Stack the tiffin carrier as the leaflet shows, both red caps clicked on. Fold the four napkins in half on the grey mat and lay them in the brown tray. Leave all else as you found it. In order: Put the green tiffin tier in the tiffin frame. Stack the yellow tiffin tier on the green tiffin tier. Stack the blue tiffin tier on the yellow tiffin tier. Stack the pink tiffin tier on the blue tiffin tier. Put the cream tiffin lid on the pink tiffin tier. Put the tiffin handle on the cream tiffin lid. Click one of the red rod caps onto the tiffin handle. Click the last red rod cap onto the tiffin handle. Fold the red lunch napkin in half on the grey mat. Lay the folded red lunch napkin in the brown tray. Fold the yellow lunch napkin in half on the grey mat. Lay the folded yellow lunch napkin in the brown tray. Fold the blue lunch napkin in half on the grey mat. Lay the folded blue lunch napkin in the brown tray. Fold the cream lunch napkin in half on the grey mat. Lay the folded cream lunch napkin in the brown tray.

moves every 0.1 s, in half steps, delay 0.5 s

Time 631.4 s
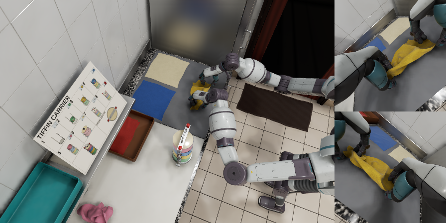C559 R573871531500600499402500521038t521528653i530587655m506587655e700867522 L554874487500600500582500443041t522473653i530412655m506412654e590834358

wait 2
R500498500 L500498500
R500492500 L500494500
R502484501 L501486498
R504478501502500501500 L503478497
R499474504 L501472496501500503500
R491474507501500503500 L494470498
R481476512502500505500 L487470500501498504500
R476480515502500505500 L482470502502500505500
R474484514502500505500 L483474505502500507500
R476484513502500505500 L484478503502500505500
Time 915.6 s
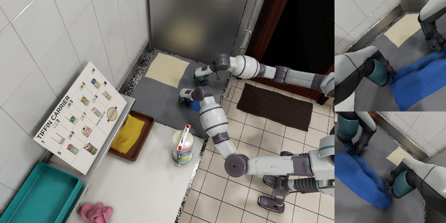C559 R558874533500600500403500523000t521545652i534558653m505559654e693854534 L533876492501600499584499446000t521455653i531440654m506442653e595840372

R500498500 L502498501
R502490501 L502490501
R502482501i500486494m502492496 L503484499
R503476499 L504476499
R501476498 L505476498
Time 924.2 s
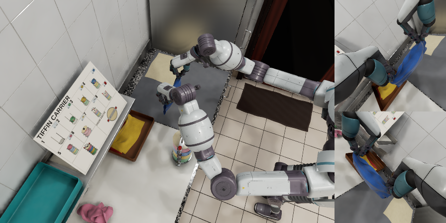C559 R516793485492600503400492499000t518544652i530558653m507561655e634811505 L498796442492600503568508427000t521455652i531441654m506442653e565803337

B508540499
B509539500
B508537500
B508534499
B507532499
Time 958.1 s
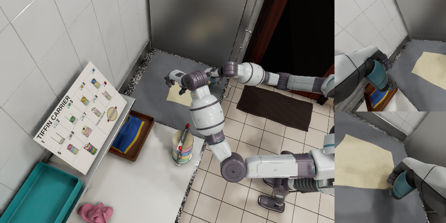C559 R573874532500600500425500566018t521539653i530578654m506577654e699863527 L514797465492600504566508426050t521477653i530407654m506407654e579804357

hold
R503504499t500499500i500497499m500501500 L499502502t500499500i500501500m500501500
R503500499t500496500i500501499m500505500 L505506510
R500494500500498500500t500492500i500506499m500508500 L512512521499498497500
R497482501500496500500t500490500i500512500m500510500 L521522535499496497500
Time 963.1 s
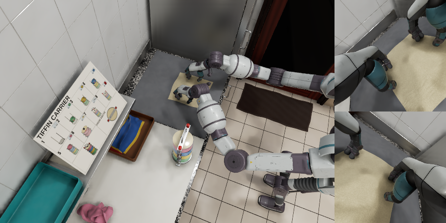C559 R549874543499600501408499540048t521524653i529592655m506592654e683853528 L530876499500600500578500438047t521476653i530408654m506408654e594839378

Rm500500501 Lt500504500
Lm499500501
hold
R500510500t501498500 L498512499
Ri500502500 Lt501504501m500499500
hold
Ri500501500 Lm500498500
hold
Rt501499500i499500500
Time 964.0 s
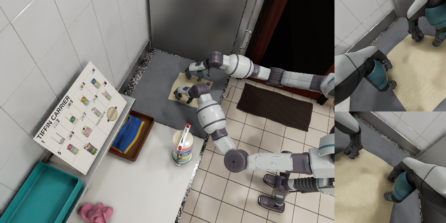C559 R549874543500600501408500540048t521524654i530592655m506592655e683852528 L530876499500600500578500438047t521476653i530408654m506409655e594839378

Rm500501500 L500512500m500498501
Rt500504500i500497500m500496500 L500512500500500500500t500498500i500502500m500503500
R498512499t500508500i500493500m500493500 Lt500494500i500506500m500507500
Rt500511500i500489500m500489500 Lt500490500i500509500m500510500
Rt500502500i500499500m500499500 Lt500493500m500507500
R500512500t501511498i500495499m500496499 L498512499t501489498m500502499
Rt502521495i500489497m500493498 L496512501t502479495i500509498m500504498
R497512501t502526493i500484496m501490497 Lt503472493i500513497m500507498
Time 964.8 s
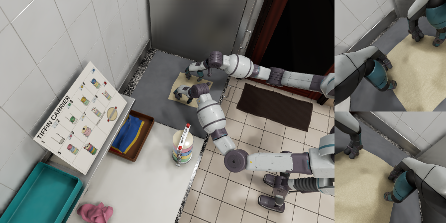C559 R549874543500600501408499540048t521524654i530592655m506592655e683853528 L530876499500600500578499438046t521475653i530409654m506409654e594838378

Lt502477494
R503510499t501511497i500493499m500493499 Lt501488497i499510497m500505499
R503508499m500495500 Lt500495499i499508498m500504499
R500500500500500500500t500504499i500496499m500495500 L500500500t500498500i500504499m500505499
Rt500505499i500494498m500494499 Lt500498500i500504500m500505500
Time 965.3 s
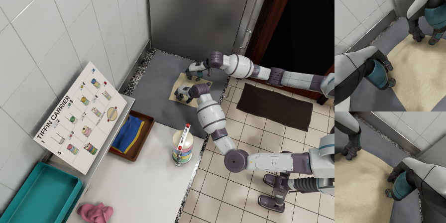C559 R549874543500600501408500540020t522541651i530579653m505585654e683853528 L530876499501600500578499438023t522462651i530419654m506418653e594839378

Rt500506499i500493498m500494499 Lt500497499i500504499m500504500
Lt500495499i500505499m500503500
Rt501506498i499494499m500497500 Li500506499m500503500
Rt501503499i499495499 Lt498517505i500491503m500493503
Rt500499501i500498500m500499501 Lt498519505i500490503m500490503
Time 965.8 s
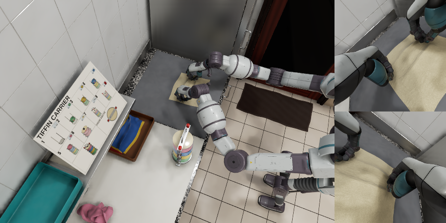C559 R549874543500600501408499539000t523554648i530570651m506575652e683853528 L530877499500600500578500438000t523446648i530430651m506426652e594839377

Rt500496502i500500501m500501501 Li500490502m500491502
Rt500495502i500501501 Li500491502m500495501
Rt500495502i500501501m500501501 Lt500505501i500494501m500497501
Rt500495502i500502501m500501501 Lt501504500i500494500m500498500
Rt500495502i500503501 Li500495500m500498500
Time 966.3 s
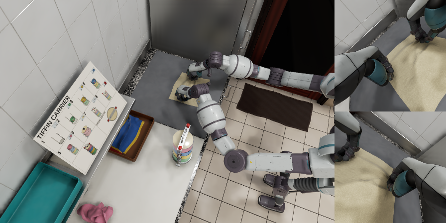C559 R549874543500600501408500539000t522555648i529569652m506571652e683853528 L530876499500600500578500438003t522451650i530429653m506426653e594839378

hold
Lt500502501
Rt500497501
Li501499501
Ri500502501 Li500501500m500501500
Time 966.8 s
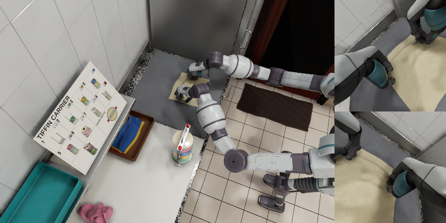C559 R549874543500600501408500539001t522549651i530569653m506572654e683853528 L530876499500600500578500438025t521464653i530419654m506419654e594839378

Rt499496501 Li500502500
Rm500501501 Lt500501500i500503500
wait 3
R502504501 Lt501500500
R504506499 Lt500499500i500502499
R508506496t500498501
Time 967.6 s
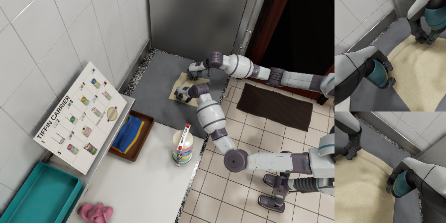C559 R549874543500600501408500540005t522546652i530571654m506572654e683853528 L530876499500600500578500438026t521465653i530419655m506420654e594838378

R512506496
R515506495
R517506493 Li500499500
R517506493
R517506493m500499500
R517506493
R517506493
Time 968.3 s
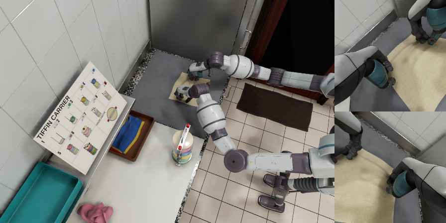C559 R550874543499600501408499539008t521545653i530573655m506574655e684853528 L530876499500600500578500438024t521465653i530421654m506420654e594839378

R515506493
R515506495 Lt500499500
R513506494
R510506495
hold
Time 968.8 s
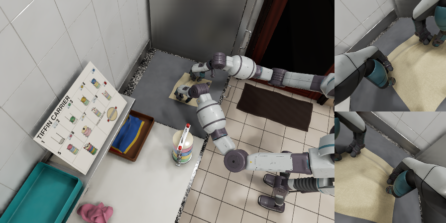C559 R554874541499600501408499540009t521545653i530574655m506573655e688855529 L530876499501600500578499438024t521465653i530420654m506420654e594838378

hold
hold
R502502501 L500500500
R502498501 L499496502
R500494500 L499492502
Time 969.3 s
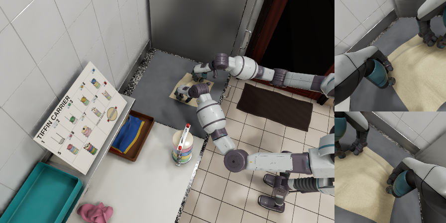C559 R557874540499600501408499540008t522545653i530573655m506574655e690856529 L530876499501600500578499438024t521464653i530420654m506420654e594838378

R498490499498500499500 L501488503
R498490499 L504490501
R499490502498502499500t500496500i500503500m500503500 L506494502502502501500
R499492504t500493500i500506500m500506500 L509498503t500501500
R497494508t500492500i500507500m500507500 L509498503500502500500
L507498505500502500500
L501500503
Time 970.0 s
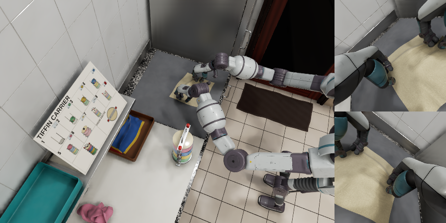C559 R557873539500600500408500540008t521545653i530573655m506573655e690856530 L530875499500600500578499438024t521464653i530420654m506420654e594838378

hold
hold
hold
Rt500497500i500503500m500503500 Lt500504500i500496501m500496500
Rt500494500i500506500m500506500 Lt500507500i500492501m500493500
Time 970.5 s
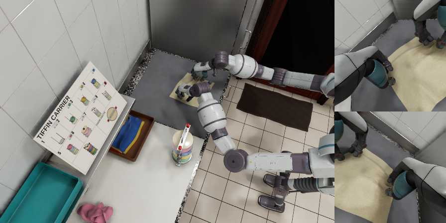C559 R557871540500600499408500540022t521537653i530579654m506579655e689855530 L532873500500600500577500437024t521465653i530420654m506420654e594838378

Rt500494500 Lt500510500i500490500m500490500
Lt500509500i500491500m500491500
Li500495500
Lm500498500
Lt500501500
hold
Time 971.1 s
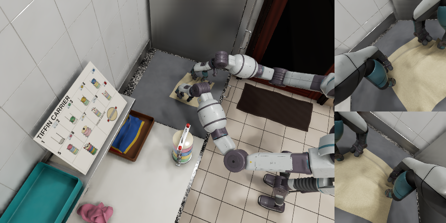C559 R557871540500600499408500540031t521532653i530584655m506584655e689855530 L532874500500600501577500436034t521469653i530415655m506415654e594838378

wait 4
R497502501t500504500i500497500m500496500 L500504500
R495504502i500498500m500498500 L501508498
R493508502t501511498i500493499m500496499 L499514497
R495510502t500501500i500498500m500499500 L498516499
R497512501t500505499i500496499m500497499 L500514500
R500510500t500496501i500501500m499500500 L502510501
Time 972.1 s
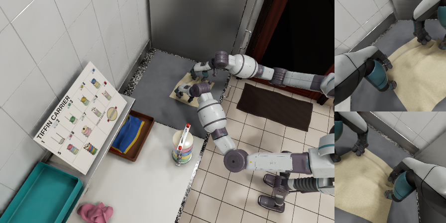C559 R557871540500600499408500540035t521530653i530586655m506586655e689855530 L532874500500600501577500436048t521477653i530408655m506408654e594838378

R498510499t500497501m500501500
R498508499i500502501m500501500 L500510500t501500500
R498510499
R500510500 Lt502500500
hold
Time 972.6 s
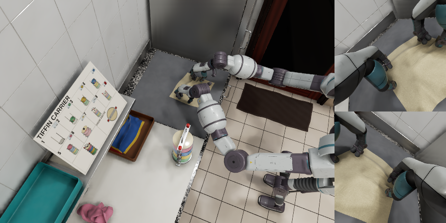C559 R556873541500600499408501540024t522537652i530580654m506581654e688855529 L531876500500600501577500436048t521476653i530408655m506408654e595839378

Rm500501501
hold
Ri500501500
Rt500498500
Ri501502500 Lt502501501
Lt503501501
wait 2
L499510502500500500500
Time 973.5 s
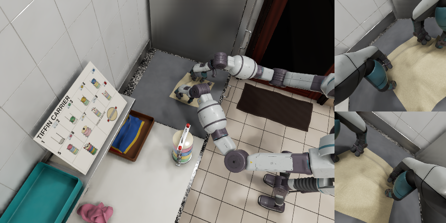C559 R556874541500600500409500540027t521535653i530581654m506582654e689856529 L532876500500600500577500436047t521476653i530408655m506408654e595839378

hold
Ri499501501m500502501 L499508502499500497500
Rt500498501
hold
L500510500t499500500
Rt500498500
Lt499500499
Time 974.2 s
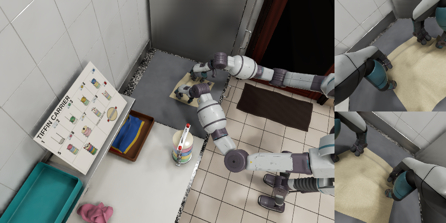C559 R556874541500600500409500540028t521534653i530582654m506582654e689856529 L531876499501600500577499436047t521476654i530408655m506408654e595839378

hold
Lt498500499
Lt499500500m500499501
hold
Rt500503500i500496500m500497500 Lt500497501i500504500m500503501
R500512500500500500500t500505500i500494500m500495500 L502510501500500500500t500495500i500505500m500505500
R502512501t500505500i500493500m500495500 L503512499i500506500
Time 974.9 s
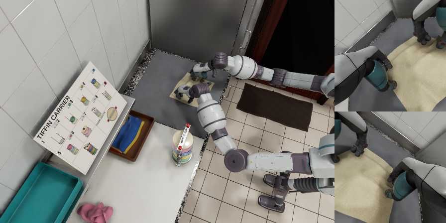C559 R556874541499600500408500540029t521533653i530582655m506582655e689856529 L531876500501600500577499436048t522476653i530408655m506408654e595839378

Rt500505500i500492499m500494500 L505512498t500494500i500506500m500501500
R503512499t500505500i500496499m500495500 L503512497i500506500
R504512499t500505500m500495500 L503512497500500500500t500495500i500506500
Rt500505500m500494500 L503512497t500494500i500506500
R504512499t500505500m500494500 L504512495t500494500i500507500
Rt500505500m500494500 Lt501494500i500508500
Rt500505500m500499500 L501512496t501493500i500502499
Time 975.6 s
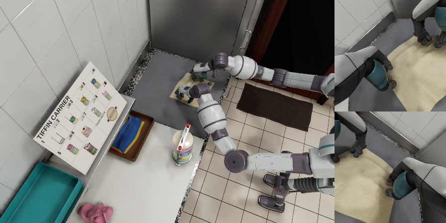C559 R556873541498600500409498540021t521538653i530580656m506577655e689856529 L532876499501600500577500436041t521474653i530414655m506411655e595839377

R502514501t500506500m500499499 L504512495t501494500
R504514499t500505500 L506514494t500494500
R504512499500500500500t500506500 L504512495t500495500
R499512502t500505500 L501510496t500496500
Rt500502500i500498500m500499500 L501512498t500496500
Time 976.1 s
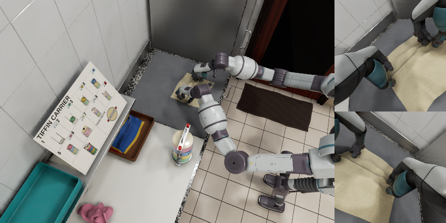C559 R557873540499600500408499540010t521544654i530577655m506571655e690856529 L533876499500600501577500436033t521468654i530419656m506410655e595840376

Rt501511496i500492498m500496499 Lt500496500
Rt502520492i500487496m501493497 L498512499t500495500
Rt503526489i500485494m501492496 Lt500495500
Lt500494500
Lt500497499i500501500m500501500
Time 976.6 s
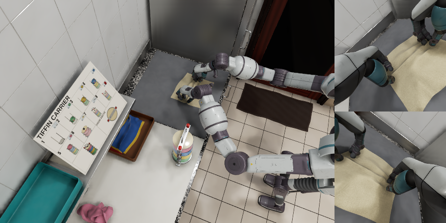C559 R557873540498600500408499540003t521550654i530577655m506570655e690857529 L534876498500600501577500436023t521459653i530420655m506409655e595841375

R499512502t502522491i499488496 L496512501t501489496i500507498m500505499
L496510501t502480493i500513497m500508498
Lt503475490i500515495m500510497
Lt502483493
hold
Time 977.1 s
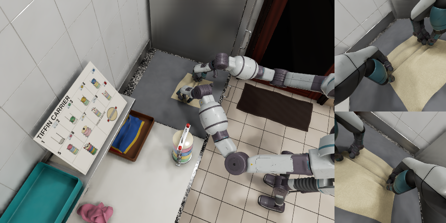C559 R557874540498600500408498540000t522554653i530572653m506568654e690857529 L535876497501600500577500436020t521455655i530420655m506410655e595841375

hold
R499510502 L499502502499500502500
R499508502501500498500 L499500502i499511496
R499504502 L500496500
R499498502 L500490500
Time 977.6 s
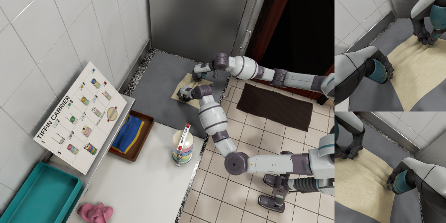C559 R557874540498600500408498540000t521553653i530572654m506568654e690857529 L534876497500600500577500436000t521442650i531427653m506420652e595841375

R499492502499500497500 L502486501500498500500t503488495
R500486500 L502484501
R500484500 L504484499
R500486500 L503486499i499512496
R500490500 L502490501
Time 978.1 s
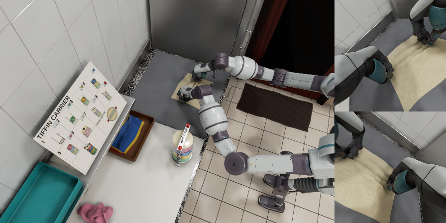C559 R557874540499600500408499540000t521554653i530572654m506568654e690856529 L534876497500600500577500436000t521442649i530427653m506420652e595841375

R500494500501500498500 L500494500
Lt503488495
hold
hold
Lm500501500
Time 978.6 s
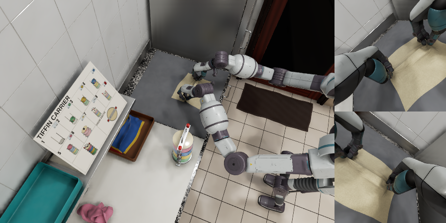C559 R557870540500600500408500540000t521554653i530572654m506568654e689855530 L535872497499600500577501437000t521441649i530427653m506420652e594840375

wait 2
Lt503492497i500510497m500499501
Lt502508501i500500499m500495501
Lt501526504i500488501m500491502
Lt501531504i500484501m500491502
Lt500525502
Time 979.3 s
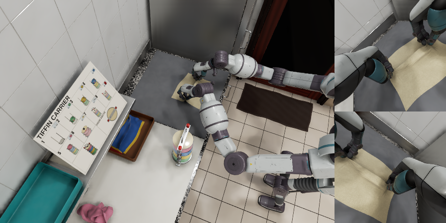C559 R557870540501600500408501540000t521554653i530572654m506568654e688855530 L535871497500600500577500437000t521441649i530426653m506421652e594840375

hold
Lt500504500
hold
hold
hold
hold
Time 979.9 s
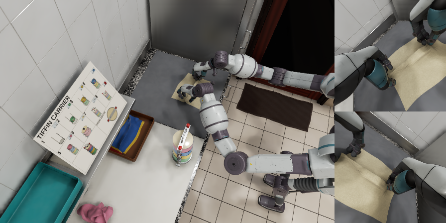C559 R557870540501600500408501540000t521554653i530572654m506568654e688855530 L535871497500600500577500437039t521471653i530412655m506411654e594840375

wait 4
L497500501
L494502504498500499500
L494502506
R500500500 L491504507
L492508506500502500500
L492510506
L492510504
L495508502
